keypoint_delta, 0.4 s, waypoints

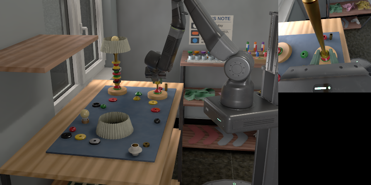R 88 598 1815, 12 73 67, 99 0 -17, 30. Base. Camera 699, -1 34 94, 100 2 0

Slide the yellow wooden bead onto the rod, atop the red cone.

R500529501487501500512501495 B500500500
